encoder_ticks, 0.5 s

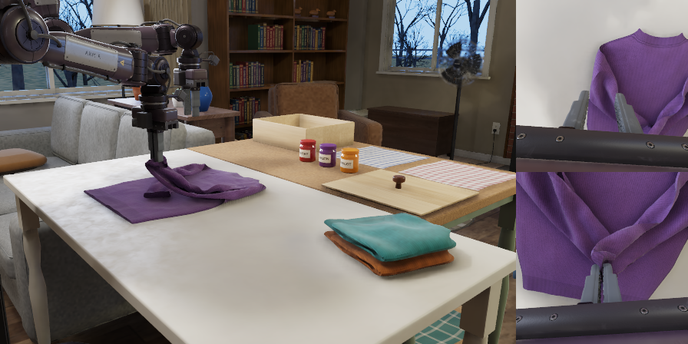R joints -1 2 -45 84 -3 -82 8, 331 32 105, 0 0 -100, 65 -76 0, 4. L joints 3 -3 12 92 -39 -95 48, 455 236 186, 0 -1 -100, 36 -93 1, 34. Torso joints 945. Base. Camera 230 -1126 367, 29 92 -26, 95 -30 0
2039,2066,1539,2998,2012,1118,2134,4,2082,2011,2184,3095,1607,963,2593,34,945,0,0,2048

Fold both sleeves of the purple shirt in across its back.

2082,2034,1490,2845,1996,1221,2109,4,2082,2012,2184,3095,1607,964,2593,34,945,0,0,2048
